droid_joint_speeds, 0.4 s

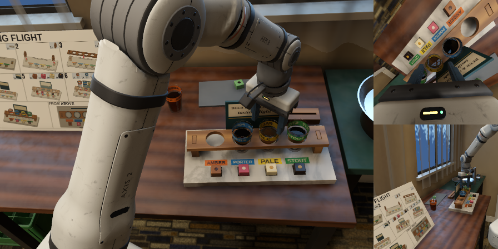R joints 14 29 106 0 46 -1, 561 -122 130, 0 1 -100, 23 97 0, 61. Torso joints 464. Base. Camera 31 -256 789, 52 37 -77, 47 -88 -10

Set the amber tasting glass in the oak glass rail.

[-0.28, -0.26, 0.31, 0.00, -0.06, 0.15, 0.36, 0.000, 0.000, 0.000, 0.000]
